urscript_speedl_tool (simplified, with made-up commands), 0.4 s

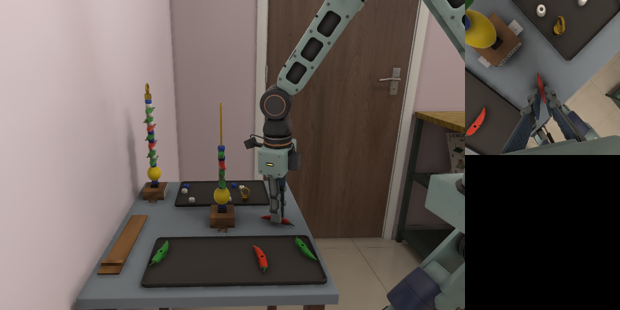R 111 381 722, 6 99 10, 47 -11 87, 12. Camera 1170, 0 30 95, 100 0 0

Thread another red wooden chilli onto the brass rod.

speedl(in_tool([0.000, 0.017, 0.001, 0.60, 0.00, 0.00]), a=5)
rq_move(242)
